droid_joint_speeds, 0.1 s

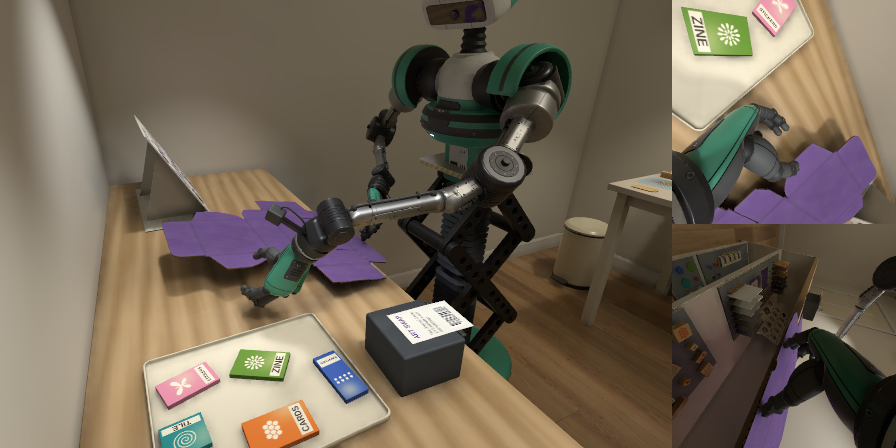R joints -1 51 -55 127 -31 -22 -12, 345 -40 2, 88 5 -48, -5 100 1, 96, tips 15 -12 123, 20 98 126, 4 106 125, -13 107 122, -28 102 103. L joints 57 28 -43 48 79 -53 84, 699 195 70, 30 -90 -32, -42 -43 80, 52, tips 15 -14 125, 24 -80 125, 6 -81 125, -10 -40 66, -22 -39 60. Torso joints 293. Base. Camera 858 893 475, -40 -83 -39, -90 43 1

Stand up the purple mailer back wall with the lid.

[0.01, -0.01, -0.01, 0.00, 0.00, -0.01, -0.01, 0.00, 0.000, 0.000, 0.000, 0.010, 0.012, -0.004, 0.000, 0.000, 0.000, 0.000, 0.000, 0.000, 0.000, 0.000, 0.000, 0.00, -0.15, -0.08, 0.07, -0.18, 0.08, 0.25, 0.46, 0.000, 0.000, 0.000, 0.000, 0.000, 0.000, 0.000, 0.000, 0.000, 0.000, 0.000, 0.000, 0.000, 0.000, 0.000, 0.000, 0.000, 0.000, 0.00]
